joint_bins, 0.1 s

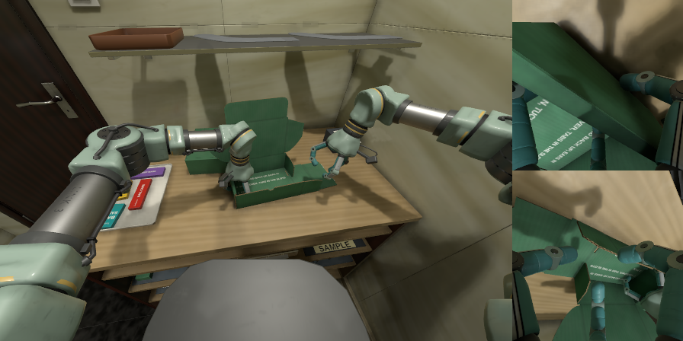R joints 100 45 -100 85 -93 94 80, 537 -227 112, -7 33 -94, -30 89 34, 51, tips 0 -34 136, 29 17 135, -29 17 135. L joints 90 16 -100 83 -122 100 126, 539 64 8, 1 8 -100, 0 100 8, 59, tips 0 36 137, 33 -20 136, -34 -18 136. Torso joints 257. Base. Head 0 43. Camera 108 -1 517, 73 0 -69, 0 -100 0

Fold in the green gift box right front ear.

122 131 133 125 137 127 124 87 128 129 127 128 128 128 128 128 128 128 128 128 128 128 128 128 85 128 124 127 120 133 125 136 132 126 128 128 128 128 128 128
